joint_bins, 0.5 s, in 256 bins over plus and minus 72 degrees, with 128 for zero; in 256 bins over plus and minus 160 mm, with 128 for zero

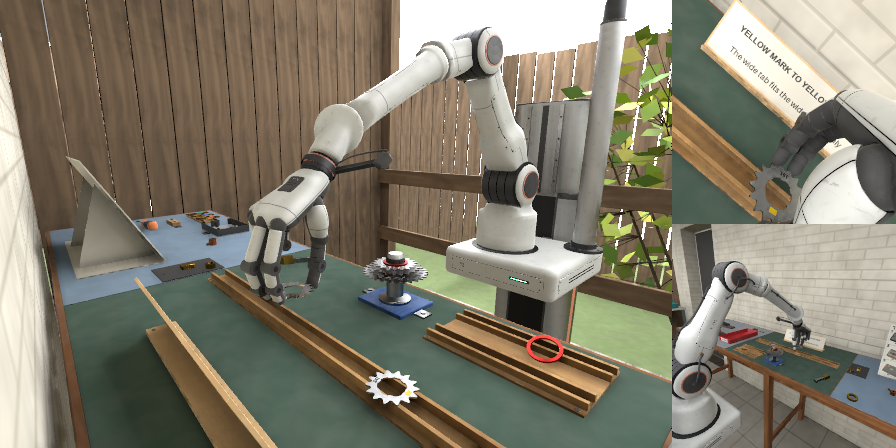R joints 5 24 95 14 28 -38, 756 -2 67, 3 1 -100, 99 16 3, 63, tips 21 24 176, 34 108 178, 9 108 178, -14 57 83, -30 58 75. Torso joints 459. Base. Camera 1059 499 302, -60 -77 -22, -78 62 -2

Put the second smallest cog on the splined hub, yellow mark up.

120 96 157 104 128 162 91 128 128 128 128 128 128 128 128 128 127 130 127 128 128 128 128 128 128 128
